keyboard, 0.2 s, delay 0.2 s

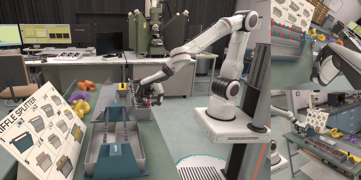R 71 389 822, -3 100 -7, -92 0 40, 13, tips 25 42 155, 25 91 156, 9 62 105, -14 57 94, -30 56 85. Base. Camera 509, 0 35 94, 100 -1 0

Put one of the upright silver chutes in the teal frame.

> d2 f1 w17 i1 q6
